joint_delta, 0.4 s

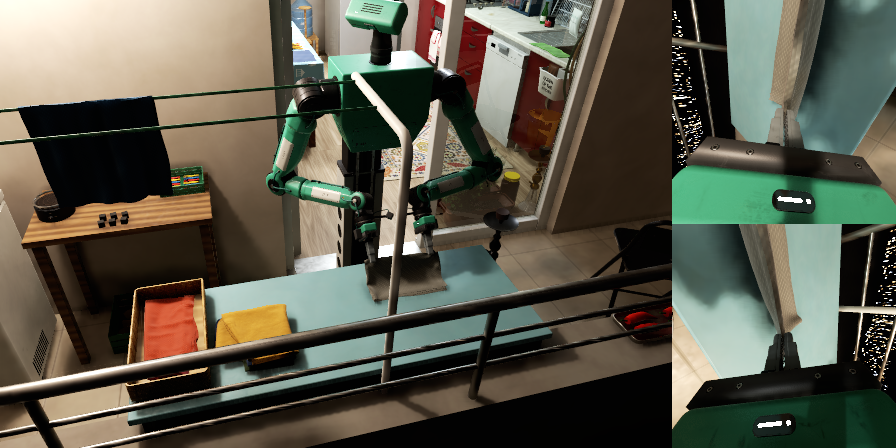R joints -20 16 -39 124 -31 -65 -43, 381 -106 884, 71 0 -71, 71 -1 71, 3. L joints 4 34 -65 123 -25 -78 -18, 385 110 882, 70 -1 -71, -71 1 -70, 4. Torso joints 808. Base. Camera 1685 -582 2013, -79 21 -58, 25 97 1

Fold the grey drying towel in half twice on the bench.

R483503497482479526521502 L483500492484476516517502 B500500500
